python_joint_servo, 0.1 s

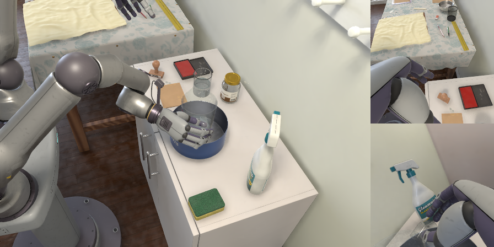R joints -30 54 97 72 -78 21, 627 -106 125, 90 2 -44, 11 -98 19, 26, tips 16 30 137, 24 72 137, 6 73 138, -14 74 134. L joints -25 13 96 -45 82 157, 497 273 320, 50 -17 -85, 33 -87 37, 106, tips 17 12 136, 28 -115 137, 5 -116 138, -18 -116 134. Camera 395 -720 887, 17 64 -75, 97 -22 3
right.servo_j([-0.523, 0.948, 1.689, 1.249, -1.364, 0.372])
right.gripper.move(0.026)
right.move_thumb(0.016, 0.030, 0.137)
right.move_index(0.024, 0.072, 0.137)
right.move_middle(0.006, 0.073, 0.138)
right.move_ring(-0.014, 0.074, 0.134)
left.servo_j([-0.441, 0.233, 1.682, -0.784, 1.427, 2.743])
left.gripper.move(0.106)
left.move_thumb(0.017, 0.012, 0.136)
left.move_index(0.028, -0.115, 0.137)
left.move_middle(0.005, -0.116, 0.138)
left.move_ring(-0.018, -0.116, 0.134)

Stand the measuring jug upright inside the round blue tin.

right.servo_j([-0.535, 0.932, 1.722, 1.261, -1.379, 0.361])
right.move_index(0.025, 0.072, 0.137)
right.move_middle(0.005, 0.073, 0.138)
